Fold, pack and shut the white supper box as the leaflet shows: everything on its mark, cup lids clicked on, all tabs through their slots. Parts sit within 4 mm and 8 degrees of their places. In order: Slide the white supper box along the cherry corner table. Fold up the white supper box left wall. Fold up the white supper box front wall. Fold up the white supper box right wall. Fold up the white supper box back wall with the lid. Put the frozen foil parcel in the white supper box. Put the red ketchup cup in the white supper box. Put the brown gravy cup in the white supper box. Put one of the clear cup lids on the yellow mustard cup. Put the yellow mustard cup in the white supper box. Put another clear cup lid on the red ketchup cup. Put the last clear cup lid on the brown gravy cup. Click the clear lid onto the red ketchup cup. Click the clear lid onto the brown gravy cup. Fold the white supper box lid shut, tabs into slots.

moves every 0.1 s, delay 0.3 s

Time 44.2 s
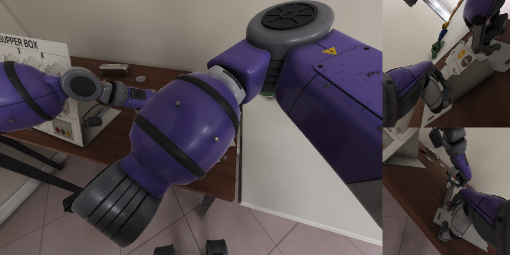C549 R475586292499599514494486599017t517524606i517570607m506543574r490540566e532518305 L470580333510593535403517483000t517465605i520452606m506455563r490456555e389528264 E495550

hold
R503495501500506500500e501508501
R506490502500513500500e501515502
R508489502499517500500e496511499
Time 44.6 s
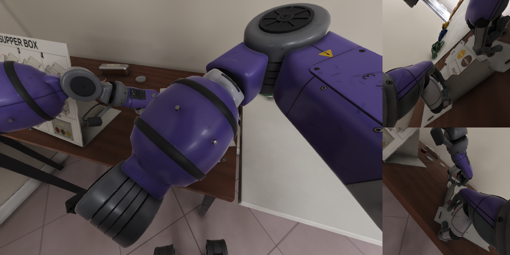C549 R475586292499599514494486599017t517524606i517570607m506543574r490540566e532518305 L470580333510593535403517483000t517465605i520451606m506455563r490456555e389528264 E495550

R507492501500517500500e493500499
R504504501500511500500e492500498
R503517501500506499500e496511500
R502524501e498520500
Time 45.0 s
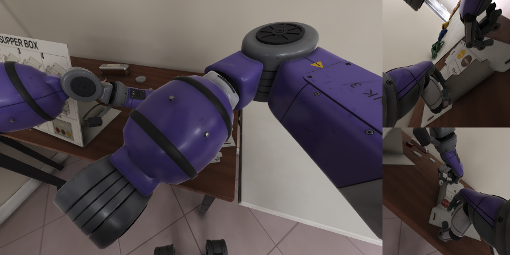C549 R478582292502599514516486598017t517524606i517570607m506543574r490540566e531522305 L470580334510593535403517483000t517465605i520451606m506455563r490456555e389529264 E495550

R500524501e499522500
R499518501e500517500
R500510501e501510500 Lt502494497
R500505503e502505500
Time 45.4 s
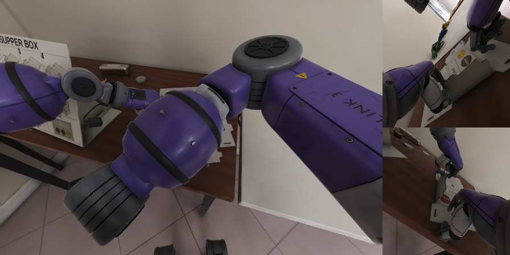C549 R479590293504599513521486597017t517524606i517570607m506543574r490540566e529529305 L470580334510593535403517483000t517465605i520451606m506455563r490456555e389529264 E495550

R500502505e505504501
R499501507e505504501
R499501507e505504501
R500501505t500500501
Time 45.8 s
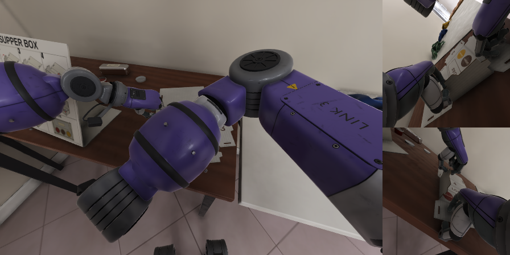C549 R478593294503599513521486597017t517524606i517570607m506543574r490540566e530532305 L470580334510593535403517483000t517465605i520451606m506455563r490456555e389529264 E495550

Li503512491
R500500503t501501500
R500498503
R500496503
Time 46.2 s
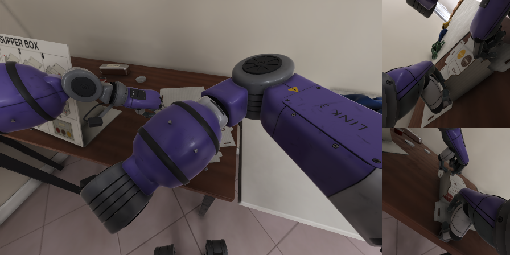C549 R478593295503599513520486597018t516523607i517570607m506543574r490540566e531533305 L470580334510593535403517483000t517465605i520451606m506455563r490456555e389529264 E495550

R500495502t502502499
R500495502t502503499e500493501
R500495503e501493501
R499494503e501493501
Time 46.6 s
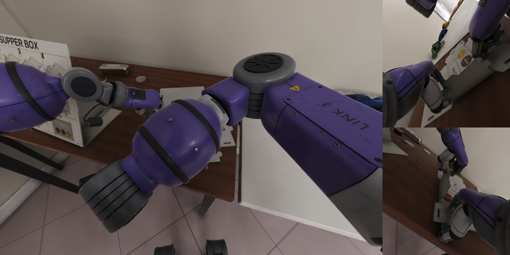C549 R478592295503599513520486597019t516523607i517570607m506543574r490540566e532532305 L470580334510593535403517483000t517465605i520451606m506455563r490456555e389529264 E495550

R499494503t502504498
R500495503t502505498
R500495503t501502499
R500494502t499499500e500492500
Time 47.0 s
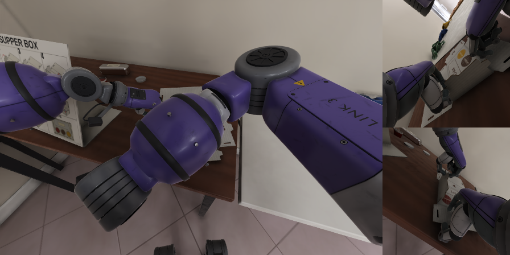C549 R478589296503599514520486597018t517524607i517570607m506543574r490540566e532530305 L470580334510593535403517483000t517465605i520451606m506455563r490456555e389529264 E495550

R499494503t499498501e499487500
R499495503e500488500
R500495503e499487499
R500494504e501486500
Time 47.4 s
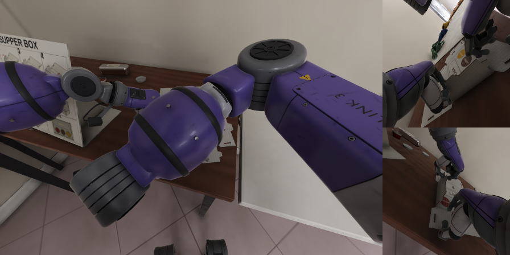C549 R478587297503599514521486597017t517525606i517570607m506543574r490540566e532526306 L470580334510593535403517483000t517465605i520451606m506455563r490456555e389529264 E495550

R500494504e500487499
R499494505e502487500
R500495505e501487499 Lt502494498
R500495505e500487498
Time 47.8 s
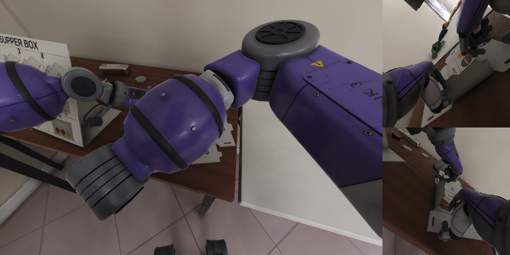C549 R478584298503599514521486597017t517524607i517570607m506543574r490540566e532521305 L470580334510593535403517483000t517465605i520451606m506455563r490456555e389529264 E495550

R500495505e500488498
R499496505e501487499
R499495505e501486498
R500489499501500500500e500488498
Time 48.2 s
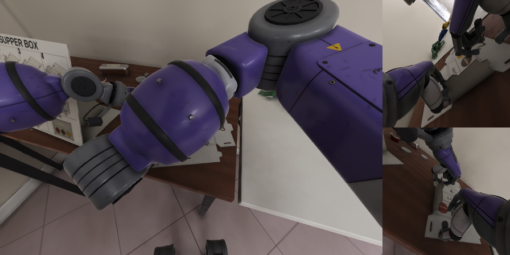C549 R478582300503599514521486597017t517524607i517570607m506543574r490540566e532515305 L470580334510593535403517483000t517465606i520451606m506455563r490456555e389529264 E495550

R501485492502500500500e498499499
R502499482503500499500e492521502
R502518476504500499500e483530501
R501527482504500499500
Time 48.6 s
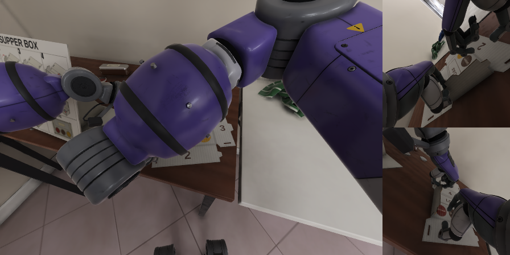C549 R478578300503599515521485597017t517524607i517570607m506543574r490540566e532511304 L470580334510593535403517483000t517465606i520451606m506455563r490456555e389529264 E495550

R500529491
R500521502e499518501
R499512510e506516502
R499506511e507511502
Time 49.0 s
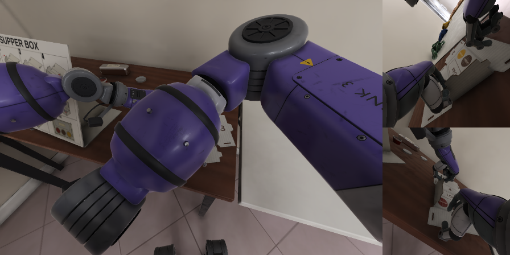C549 R479588293505598520520480596017t517524607i517570607m506543574r490540566e525523304 L470580334510593535403517483000t517465606i520452606m506455563r490456555e389529264 E495550

R500502510e506505501
Re504502501 Lt501494498i503512490
R500500502
hold
